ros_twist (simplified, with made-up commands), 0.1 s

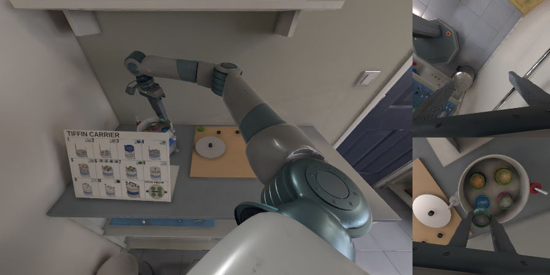R 712 -325 1074, 3 -19 -98, 99 16 0, 39. L 199 555 1193, 0 0 -100, 0 100 0, 128. Base. Head -45 41. Camera 114 -58 1463, 53 -53 -66, -70 -71 0

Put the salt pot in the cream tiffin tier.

right_twist: {linear: {x: 0.004, y: 0.000, z: -0.059}, angular: {x: 0.00, y: 0.00, z: 0.00}}
right_gripper: {position: 0.036}
left_twist: {linear: {x: 0.000, y: 0.000, z: 0.000}, angular: {x: 0.00, y: 0.00, z: 0.00}}
left_gripper: {position: 0.128}
cmd_vel: {linear: {x: 0.000, y: 0.000}, angular: {z: 0.00}}
head: {pan: 0.00, tilt: 0.00}
